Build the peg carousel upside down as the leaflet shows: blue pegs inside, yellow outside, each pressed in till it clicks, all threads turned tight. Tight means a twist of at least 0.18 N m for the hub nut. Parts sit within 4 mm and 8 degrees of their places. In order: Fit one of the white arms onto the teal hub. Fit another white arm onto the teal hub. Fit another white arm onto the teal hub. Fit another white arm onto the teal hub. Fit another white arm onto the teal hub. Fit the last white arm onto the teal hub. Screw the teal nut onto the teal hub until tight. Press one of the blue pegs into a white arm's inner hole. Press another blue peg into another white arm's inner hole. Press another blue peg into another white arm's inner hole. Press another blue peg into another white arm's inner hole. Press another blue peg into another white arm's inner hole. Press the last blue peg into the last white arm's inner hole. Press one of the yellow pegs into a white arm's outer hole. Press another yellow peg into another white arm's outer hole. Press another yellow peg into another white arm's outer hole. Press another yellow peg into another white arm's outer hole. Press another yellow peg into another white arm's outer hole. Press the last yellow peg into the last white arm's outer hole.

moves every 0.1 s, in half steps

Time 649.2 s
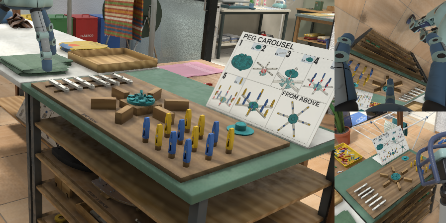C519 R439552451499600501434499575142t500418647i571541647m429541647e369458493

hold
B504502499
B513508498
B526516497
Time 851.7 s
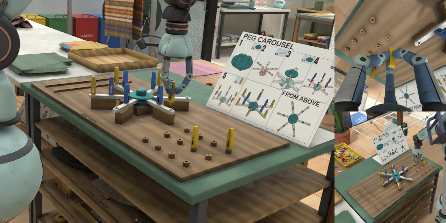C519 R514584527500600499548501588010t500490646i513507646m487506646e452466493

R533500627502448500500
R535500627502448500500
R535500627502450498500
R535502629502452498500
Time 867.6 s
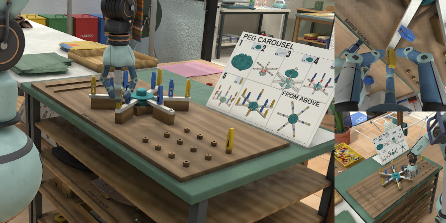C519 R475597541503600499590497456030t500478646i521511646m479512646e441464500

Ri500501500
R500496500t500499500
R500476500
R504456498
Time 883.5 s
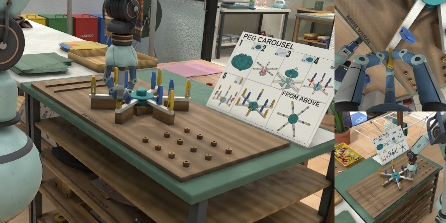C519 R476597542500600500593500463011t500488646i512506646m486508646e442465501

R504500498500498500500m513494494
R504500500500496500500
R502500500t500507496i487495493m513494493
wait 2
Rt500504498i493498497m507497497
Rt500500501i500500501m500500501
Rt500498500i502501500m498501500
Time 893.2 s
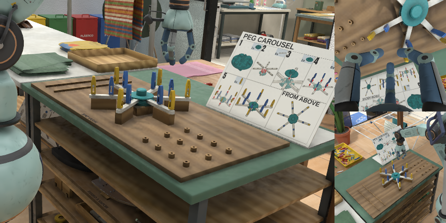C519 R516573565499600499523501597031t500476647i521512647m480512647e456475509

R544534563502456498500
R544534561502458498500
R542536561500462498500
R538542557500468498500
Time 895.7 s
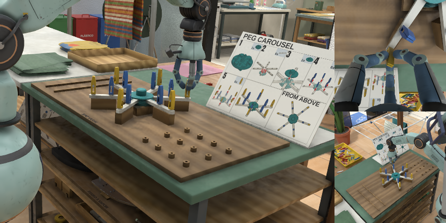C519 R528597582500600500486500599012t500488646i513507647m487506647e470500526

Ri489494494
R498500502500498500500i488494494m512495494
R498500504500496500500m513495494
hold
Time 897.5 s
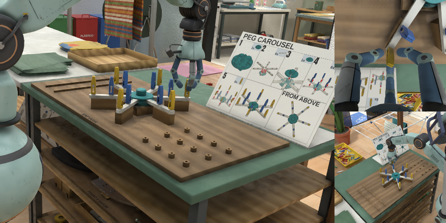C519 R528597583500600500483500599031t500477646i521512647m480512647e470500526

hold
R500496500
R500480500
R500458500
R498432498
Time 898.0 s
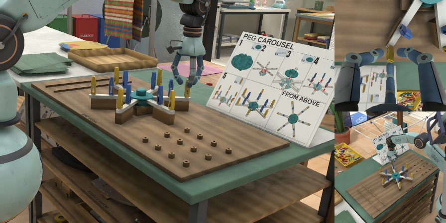C519 R528592583500600500483500599031t500477646i521512647m480512647e469499525

R492410492t500494501i505503500m494503500
R479404479t500482501i515509500m484509500
R463406463
R447414447
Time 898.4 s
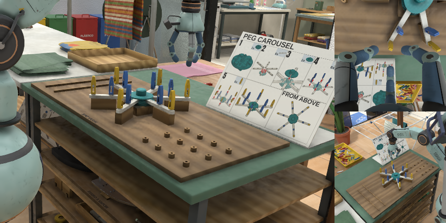C519 R523572579501600500483500599058t500462647i532518647m468519647e463487519

R438426436
R438440438
R445448445
R457460455
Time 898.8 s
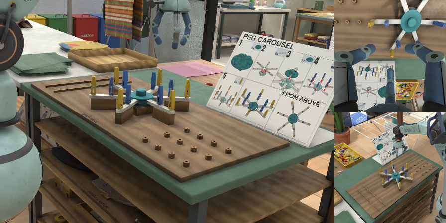C519 R510558566501600501483499599067t500459647i536520647m464521647e451471506

R471472469
R484488484
hold
R500500500
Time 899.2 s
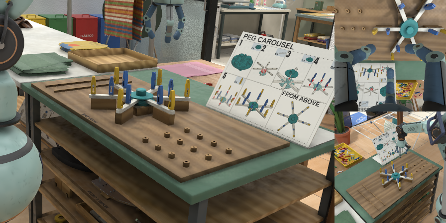C519 R506554562501600500483500599067t500459647i536520647m464521647e447467502

hold
R500502504t500507500i494497500m505497500
R499512522t500513500i489494500m511494500
R499524544500498500500t500513500i489494500m511494500
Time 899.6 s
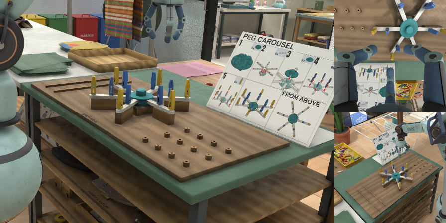C519 R506555564500600500483500599056t500465647i531518647m468519647e447468504

R498534564500488500500i489494500m511494500
R498540576500478500500t500506500i495497500m505497500
R496544578500464500500i496498500m505497500
R496544578500450500500t500505498i495497498m505497498
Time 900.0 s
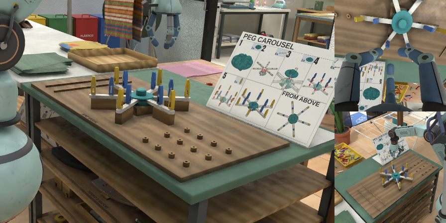C519 R506564579500600499468501595035t500475647i522513647m478513647e452476514

R496544580502440500500t500501500i498499500m502499500
R498544580502438500500
R498544580502438500500t500499500
R496542580502438498500
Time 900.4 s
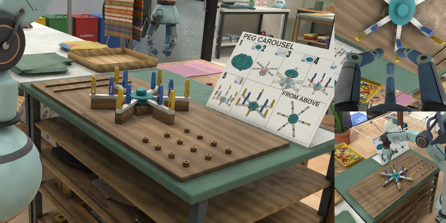C519 R505573596499600500429500570031t500476647i520512647m480512647e456489527

R496544578500442498500
R496550574500450498500
R499564550502466500500
R499576526502480500500
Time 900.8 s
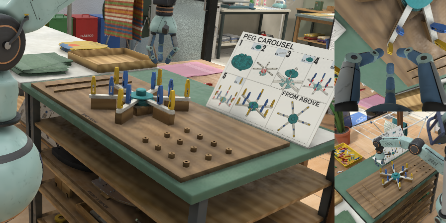C519 R504585611500600499408500540031t500476646i520512647m480512647e459505539

R502572510
R502556502t500504501i495497500m505497500
R502532500
Rt500505500i495497499m505497499
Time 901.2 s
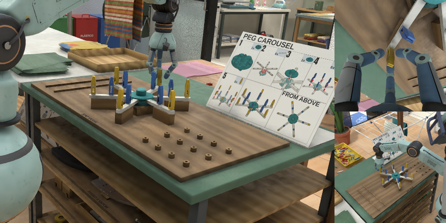C519 R505597612500600500407500537025t500479647i517510647m483510647e460511541

Rt500506500i495497500m505497500
Rt500506500i495497500m505497500
Rt500506500i495497500
Rt500506499i500500499m500500499
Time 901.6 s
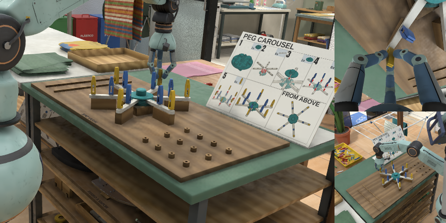C519 R505597612500600500407500537014t500486647i514507648m486508648e460510541

Rt500506500
Rt500503498i493497497m507497497
Rt500504497i487493495m512493495
Rt500507495i483491492m516491492
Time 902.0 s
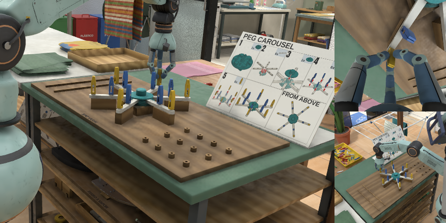C519 R505597612500600500407500537011t500489646i513506647m486507647e460510541

Rm516493492
Ri485494492
Ri485495492m515495493
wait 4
Rm516496492
R498500500
R498500500500498500500
R496500500
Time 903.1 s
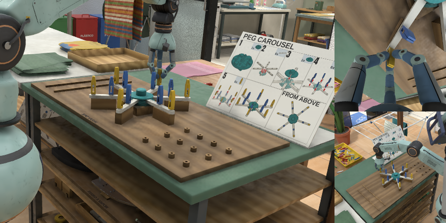C519 R504597612500600500407500537010t500489646i512506647m487506647e460510541

R496500502500498500500
hold
R498500500500498500500i484496492
hold
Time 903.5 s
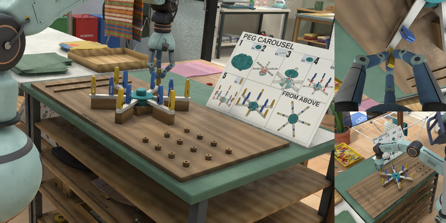C519 R504597612500600500406500535010t500489646i513506647m487506647e459510541

R500500500
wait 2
Rt500503498i491498496m508498496
Rt500499500i499500500m501500500
Rt500498500i502501500m498501500
Rt500496500i503502500m497502500
Rt500489500i508505499m492505499
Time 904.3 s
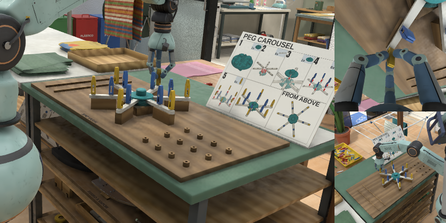C519 R504597612500600500406500535015t500487646i515507647m485507647e459510541

Ri507506499m493506499
Rt500493501i505504500m496503500
Ri501502500
Rm501500500
Rm501500500
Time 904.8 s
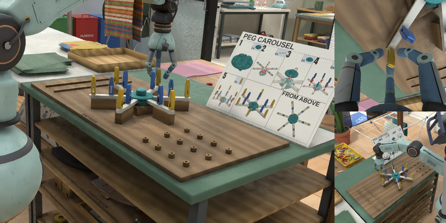C519 R504597612500600500406500535032t500477647i521512647m479512647e459510541

R500486500
R500462500
R496442500500510500500
R488434498500528500500
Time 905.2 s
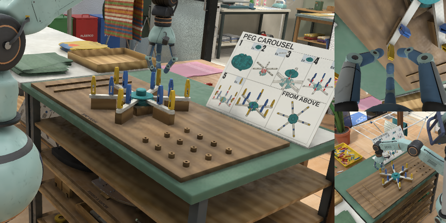C519 R504590612500600500407500538031t500477647i521512647m480512646e459507540

R476444495500548500500
R462470493500560500500
R454490495500566502500
R454498495500570502500
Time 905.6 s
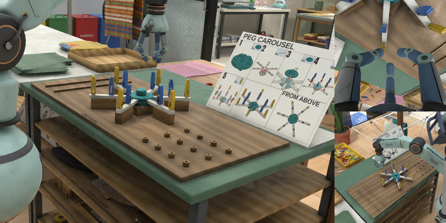C519 R496582611500600500431500572031t500477647i521512647m480512646e454499537

R458500493500570502500
R458500493500570502500
R460500493500570500500
R460500495500570500500
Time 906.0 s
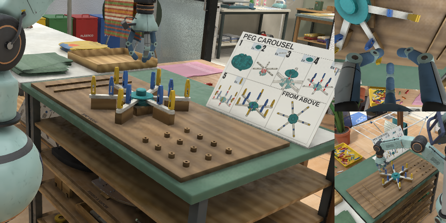C519 R487582610500600500477500597031t500477647i521512647m480512646e450493535

R458500495500570502500
R460500495500570502500
R458500493500572502500
R456500493502570502500
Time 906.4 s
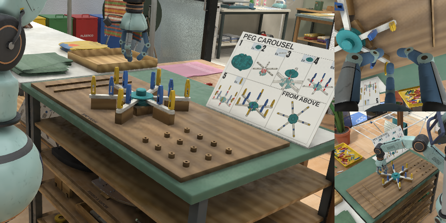C519 R478582609500600500530500595031t500477647i521512647m480512646e445488534

R454500493502568500500
R450502493500570500500
R456520493500560502500
R468550497500542502500
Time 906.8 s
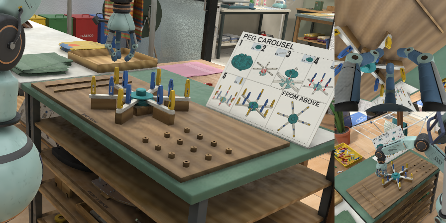C519 R468584607500600500572500570031t500477647i521512647m480512646e441484532

R484568498500524502500
R494566500
R500544500500502500500t500505500i496497500m504498500
R500518500
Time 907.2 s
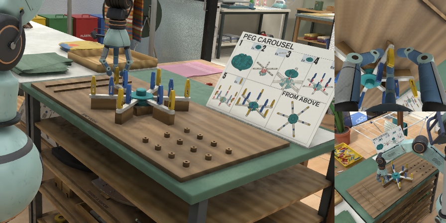C519 R466596607500600500579500561029t500478647i520512647m480511647e442489536

Rt500506500i496497500m504498500
Rt500505500i495497500m504497500
R500500500t500505500i495498500m504497500
Rt500505500i495498500m505497500
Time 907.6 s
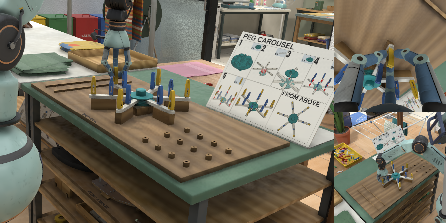C519 R466597607500600500579500562017t500485647i514508647m485508647e442489536

Rt500505500i495497500m500501500
Rt500501499i498499499m502499499
Rt500504497i494496496m507496496
Rt500507496i491495494m512493494
Rm511494495
hold
Rm510495496
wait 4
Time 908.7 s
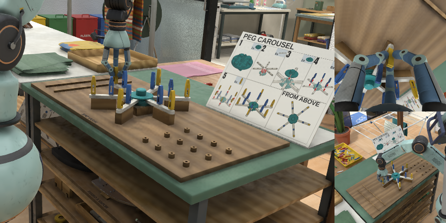C519 R466597607500600500579500562012t500488646i512507646m486507647e442489536

R498500500500498500500
R498500498
R498500498500498500500
R498500498500498500500
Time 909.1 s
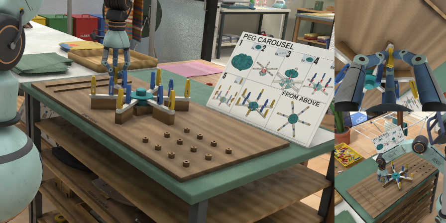C519 R466597606500600500578500563012t500488646i512507646m486507647e442489536

R498500498500498500500
hold
R498500500
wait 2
Rt500505498i493497497m508496496
Rt500502499i498499499m503499499
Rt500499500i501501500m499501500
Rt500497500i503502500m497502500
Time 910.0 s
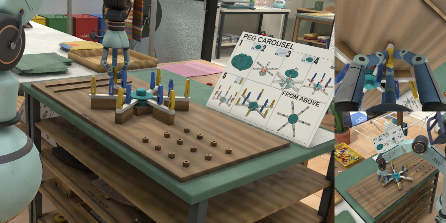C519 R465597606500600500577500563014t500487647i513507647m485508647e441488536

Rt500495500i504502500m496502500
Rt500490500i507504500m493504500
Rt500492500m496503500
hold
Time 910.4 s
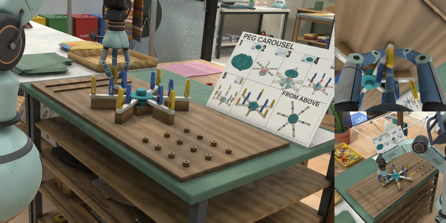C519 R465597606500600500577500563029t500478647i519511647m480511647e441488536

Ri501501500
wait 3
R500496500
R500478500
R500456498500498500500
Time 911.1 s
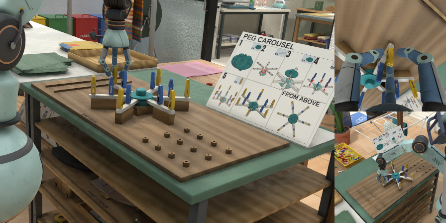C519 R465595606500600500577500563031t500477646i520512647m479512647e441487535

R496436492500490500500
R492432482500478500500
R485452458500462500500
R478482433500448500500
